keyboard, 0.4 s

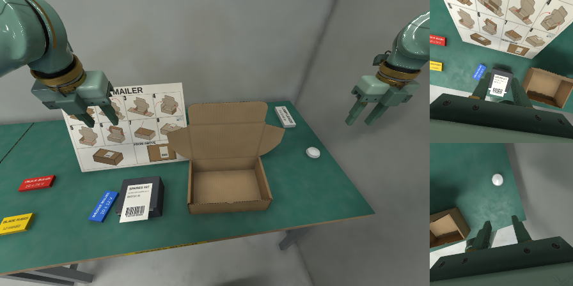R 407 319 385, 0 100 0, 100 0 -1, 44. L -267 270 324, -5 97 24, 99 1 16, 44. Base. Head 0 47. Camera 1381, 0 73 68, 100 0 0

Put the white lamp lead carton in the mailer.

B 19 -40 12.0
